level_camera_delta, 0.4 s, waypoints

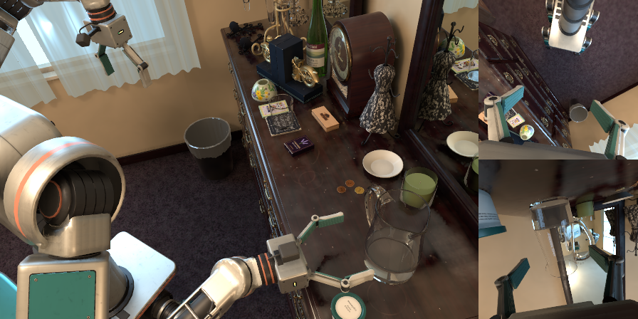R 141 718 439, 98 0 22, -22 0 98, 132. L -387 537 898, 0 100 0, -82 0 57, 144. Camera 1705, -10 70 71, 99 15 0

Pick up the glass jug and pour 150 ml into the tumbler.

R545503510 L500500500
